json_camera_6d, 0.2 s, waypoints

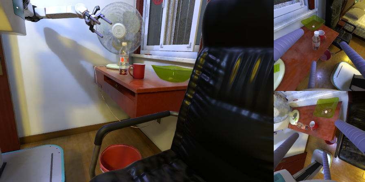R 82 -386 521, 10 50 86, 99 5 -15, 116. L -235 -453 1019, 75 61 -24, -27 -4 -96, 116. Camera 947, 6 -96 -26
{"right": {"position": [0.082, -0.386, 0.521], "rotation": [0.118, -0.865, 0.487, 0.988, 0.050, -0.149], "gripper": 0.116}, "left": {"position": [-0.235, -0.453, 1.019], "rotation": [0.600, -0.788, -0.139, -0.273, -0.038, -0.961], "gripper": 0.116}}

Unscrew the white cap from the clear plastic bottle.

{"right": {"position": [0.067, -0.390, 0.576], "rotation": [0.163, -0.739, 0.654, 0.942, -0.079, -0.325], "gripper": 0.116}, "left": {"position": [-0.175, -0.417, 0.986], "rotation": [0.597, -0.791, -0.133, -0.272, -0.044, -0.961], "gripper": 0.116}}
